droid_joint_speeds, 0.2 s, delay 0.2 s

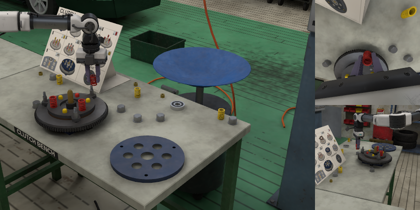R joints -77 85 96 101 -84 -85 -75, 696 225 115, 1 0 -100, 77 -63 1, 25. Torso joints 666. Base. Camera 35 -1144 820, 51 72 -48, 82 -57 1

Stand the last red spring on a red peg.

[-0.31, -0.03, 0.02, 0.52, 0.06, -0.04, -0.21, 0.86, 0.000, 0.000, 0.000, 0.00]
